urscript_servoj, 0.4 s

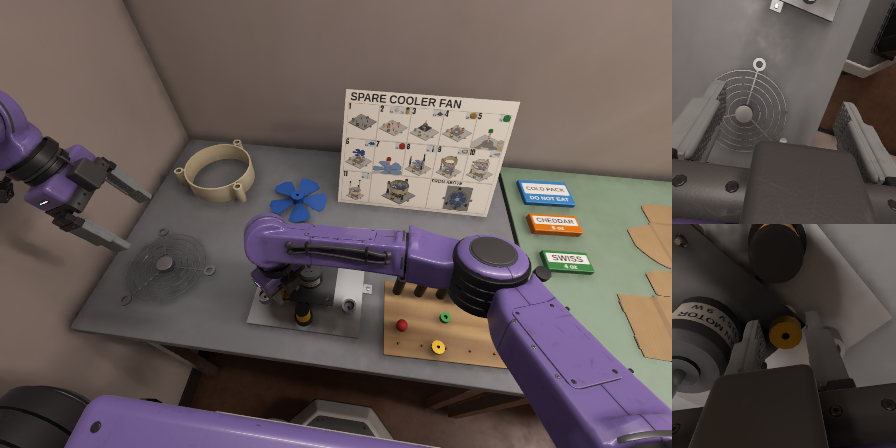R joints 73 -10 84 75 -75 -99 -117, 384 160 43, 0 0 -100, -81 58 0, 36. L joints 150 103 50 116 -27 -127 -13, 382 396 273, 6 -37 -93, -99 -17 1, 94. Torso joints 775. Base. Head 8 54. Camera 123 10 681, 58 8 -81, 13 -99 0
servoj([1.2683, -0.1708, 1.4587, 1.3062, -1.3110, -1.7356, -2.0461]) # right
rq_move(156) # right
servoj([2.6096, 1.8052, 0.8776, 2.0236, -0.4760, -2.2128, -0.2232]) # left
rq_move(0) # left
set_torso([0.775])
set_base([0.000, 0.000, 0.0000])
set_head([0.1343, 0.9417])

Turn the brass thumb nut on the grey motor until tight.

servoj([1.3121, -0.1731, 1.4131, 1.3111, -1.2821, -1.6770, -1.5136]) # right
rq_move(214) # right
servoj([2.6097, 1.8052, 0.8763, 2.0228, -0.4771, -2.2118, -0.2248]) # left
